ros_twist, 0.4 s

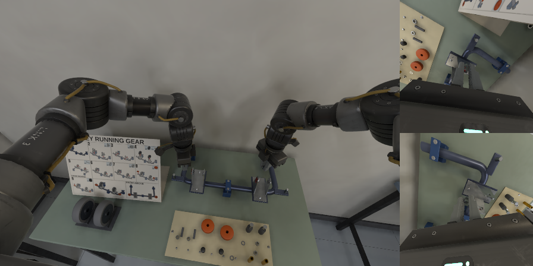R 587 -191 167, 0 0 -100, -82 -57 0, 12. L 529 135 184, 0 0 -100, 96 28 0, 12. Base. Camera 130 10 817, 68 11 -73, 15 -99 0

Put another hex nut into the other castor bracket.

right_twist: {linear: {x: 0.001, y: -0.002, z: -0.116}, angular: {x: 0.02, y: 0.00, z: 0.05}}
right_gripper: {position: 0.000}
left_twist: {linear: {x: 0.087, y: -0.086, z: -0.002}, angular: {x: 0.00, y: 0.01, z: 1.74}}
left_gripper: {position: 0.000}
cmd_vel: {linear: {x: 0.000, y: 0.000}, angular: {z: 0.000}}
